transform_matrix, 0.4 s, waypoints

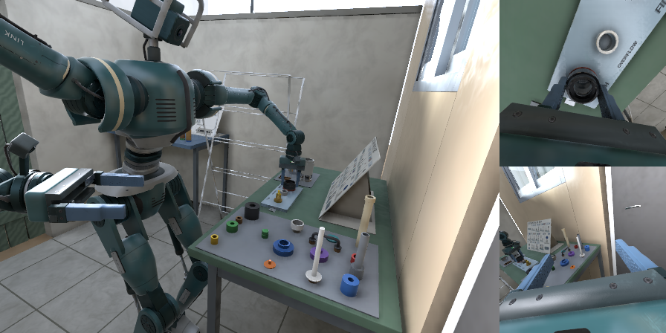R 320 -362 264, 82 57 -4, 57 -82 0, 110. L 389 418 38, 1 -1 -100, -97 -24 0, 54. Base. Camera 666 -632 458, -40 86 -31, 90 44 7
right matrix: 0.031 0.571 0.820 0.320 0.022 -0.821 0.571 -0.362 0.999 0.001 -0.038 0.264; gripper: 0.110
left matrix: 0.237 -0.971 0.005 0.389 -0.971 -0.237 -0.014 0.418 0.015 -0.002 -1.000 0.038; gripper: 0.054
base: 0.000 0.000 0.000

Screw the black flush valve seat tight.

right matrix: 0.030 0.571 0.820 0.320 0.022 -0.821 0.571 -0.362 0.999 0.001 -0.038 0.264
left matrix: -0.625 -0.781 0.011 0.389 -0.781 0.625 -0.015 0.418 0.005 -0.018 -1.000 0.037; gripper: 0.044
